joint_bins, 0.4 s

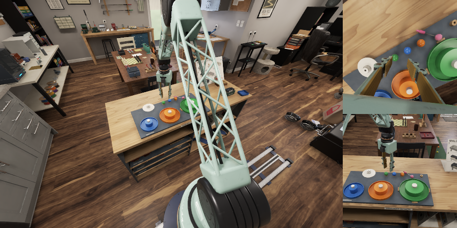R joints 13 49 86 -1 45 25, 885 -198 121, -1 -1 -100, -61 -79 1, 58. Torso joints 160. Camera 52 172 773, 63 -33 -70, -46 -89 0

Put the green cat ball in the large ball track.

124 133 125 127 125 140 84 128
